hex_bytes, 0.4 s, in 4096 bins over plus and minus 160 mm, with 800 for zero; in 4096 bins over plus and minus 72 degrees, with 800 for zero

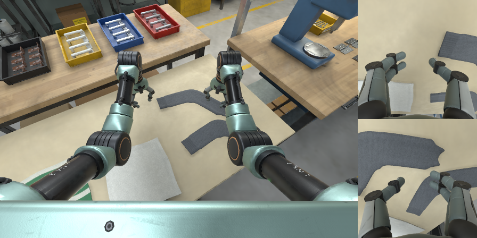R 179 615 481, -1 100 0, 89 0 -45, 52, tips 0 -35 145, 12 34 146, -12 34 146. L -174 616 481, 1 100 0, 88 -1 47, 47, tips 0 33 146, 12 -32 147, -12 -32 147. Base. Head 0 58. Camera 1509, 0 85 53, 100 0 0

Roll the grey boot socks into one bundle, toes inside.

8008008008008008009668008008008008008008008008008028058028008008009E88008008008008008008008008009D390D739800800
